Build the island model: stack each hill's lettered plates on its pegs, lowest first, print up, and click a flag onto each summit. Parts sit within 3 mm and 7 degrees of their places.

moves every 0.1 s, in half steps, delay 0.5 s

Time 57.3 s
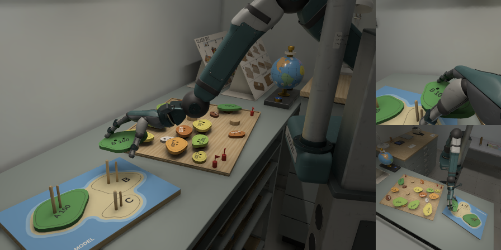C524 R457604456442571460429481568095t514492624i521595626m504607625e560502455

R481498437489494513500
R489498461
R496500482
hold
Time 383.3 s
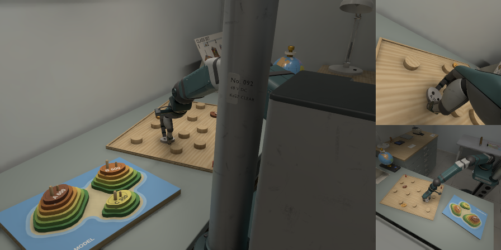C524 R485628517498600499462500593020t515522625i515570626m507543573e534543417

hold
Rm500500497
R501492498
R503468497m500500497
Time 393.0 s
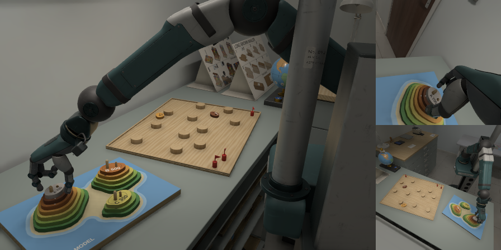C524 R426609411499600500400499510033t515514624i515580626m506543574e530508405

R570498589534478498500
R556498573531482499500
R541498554522488499500
R524498531
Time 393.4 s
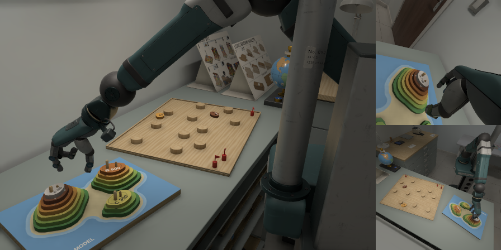C524 R437603425496598517400496495033t515514624i515579626m506543574e538499409

R509500514504498499500
hold
hold
R500498502
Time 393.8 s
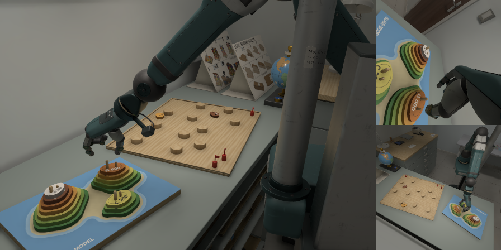C524 R449602441491592537402499481033t515514624i515579626m506543574e545493413

hold
hold
hold
hold
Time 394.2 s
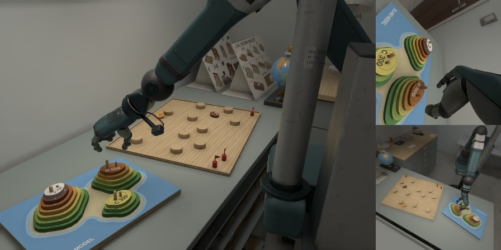C524 R453602447490589544403500477033t515514624i515579626m506543574e547492415

R500500502 B500500495
B500500481
B500500462
R502498501500500500500 B500500447
R502498501 B500500442
B500500447
R500500500 B500500461
B500500481
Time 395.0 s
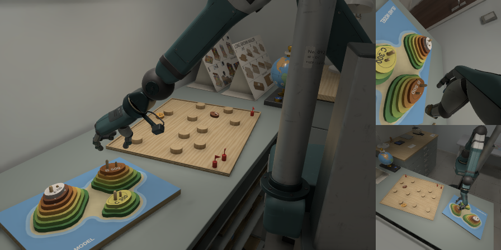C524 R454602449491589544402501478033t515514624i515579626m506543574e547492416

R500500498 B504500495
B512500500
B523500499
B532500496
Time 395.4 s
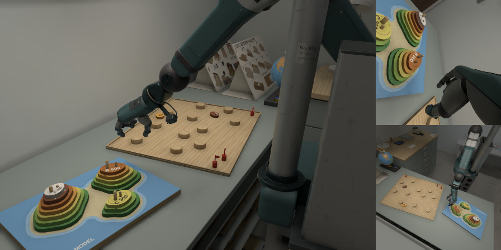C524 R464602468497589545400501492033t515514624i515579626m506543574e553492422

R500500500 B541500494
B549500493
B557500492
B563499491
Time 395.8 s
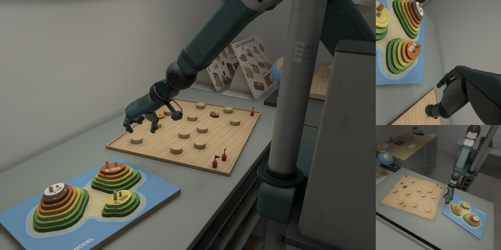C524 R469602476499589545400501497033t515514624i515579626m506543574e555492425

B567499490
B571499491
B573499492
B573499491
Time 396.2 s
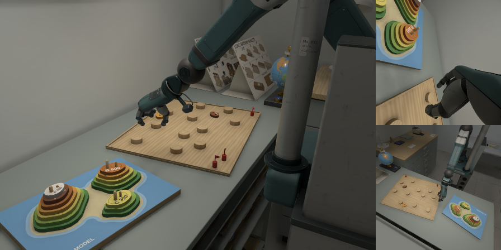C524 R477602491500589545400501498033t515514624i515579626m506543574e562492440

B573499492
B571500492
B568500492
B563500492
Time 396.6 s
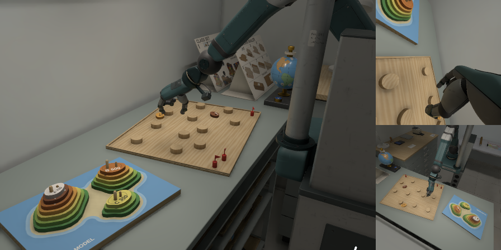C524 R493602518501589545400501501033t515514624i515579626m506543574e576492465

B557499491
B550500493
B543500495
B534500497
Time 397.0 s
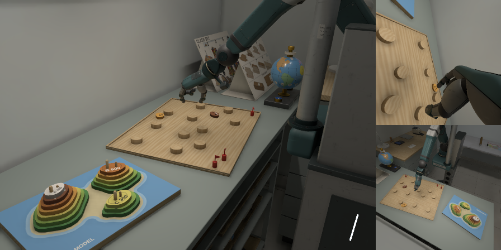C524 R510602547502589545400501503033t515514624i515579626m506543574e592492491

B524500496
B514500498
hold
hold
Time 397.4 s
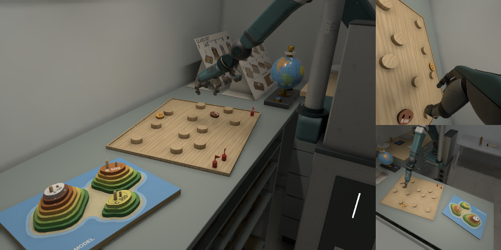C524 R524602571503589545400501506033t515514624i515579626m506543574e605492513

hold
hold
hold
hold
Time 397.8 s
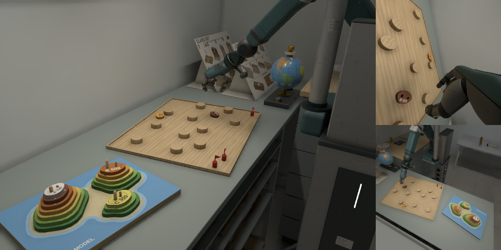C524 R531602581503589545400500506033t515514624i515579626m506543574e611492522

hold
hold
hold
hold
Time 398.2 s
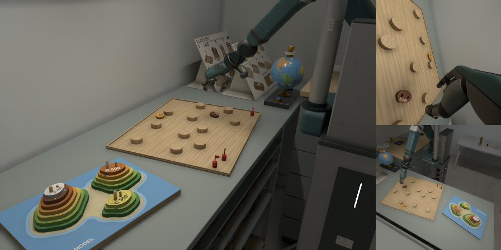C524 R531602581503589545400501506033t515514624i515579626m506543574e611492522

R506532499t500497500i500503500
R512564497500502500500
R514582497
R512578497
R508570498
R504562499
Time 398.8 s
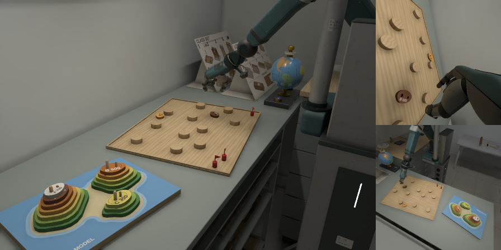C524 R531602581503589545400501506033t515514624i515579626m506543574e611492522

R500556500
R500550500
R500532500
hold
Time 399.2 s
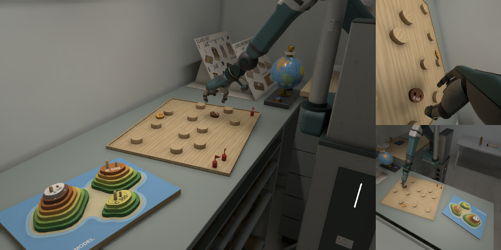C524 R533616580504589545400501507037t515511624i515582626m506543574e606498526

hold
Ri501501500
Rt501507500i501494500
Rt501513500i501488500
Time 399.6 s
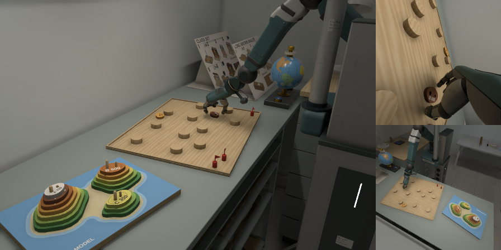C524 R534627580504589545400501507037t515511624i515582626m506543574e600505530

Rt501512500
Rt501511500i501488500
Rt501510500i501486500
Rt502501500i501494500
R504508499498502499500t502505499i502490498m500500499
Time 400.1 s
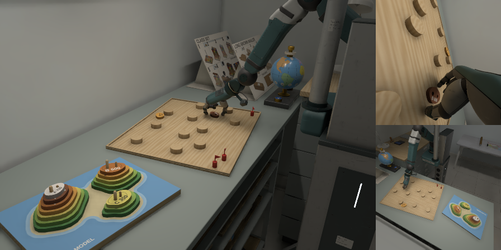C524 R533629580503589545400500507036t514512624i514582625m506543574e600506530

Rt502506499i502488498m500500497
Rt502507499i502488498
Rm500500497
Rm500500497
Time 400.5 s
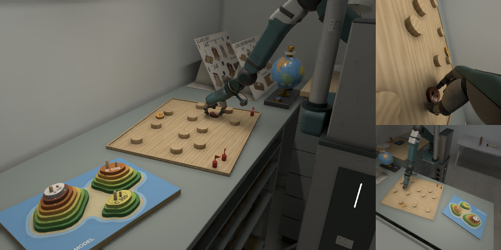C524 R533629580503589545400500507023t513522625i514576626m507543574e600506530

Rm500500497
hold
R504506501498502499500m500500497
R502504501488512501500
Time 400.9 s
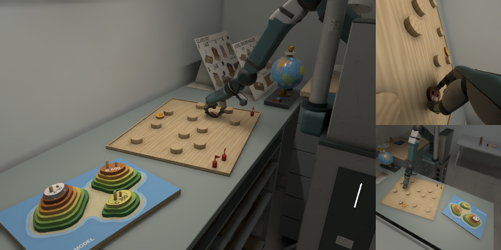C524 R533629580503589545400499508020t513524624i514573626m507544572e600506530

R501502504476524503500
R501502506468534505500
R504502507467540508500
R504502507465544510500
R504504507468544512500
R506504507471546515500
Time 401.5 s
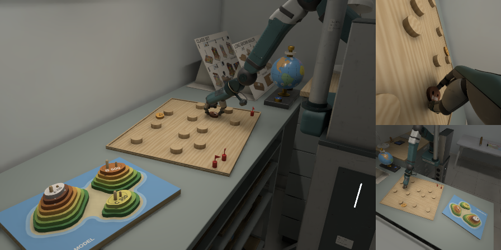C524 R533629580504591542401499511019t513524624i514573626m507544567e600506531

R508504506471546517500
R508504506472546519500
R505504505474546520500t505507499i501492499m500501499
R507506503477546524500
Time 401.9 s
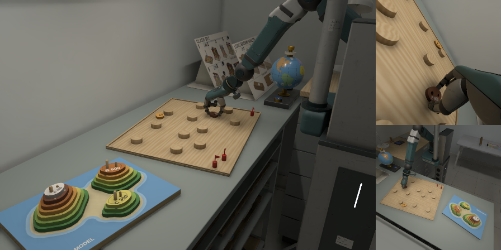C524 R533628580506598520407499536019t513524624i515572626m507544566e601506532

R509506502477546526500
R508506500480544529500
R508506500481544531500
R508508498483542535500
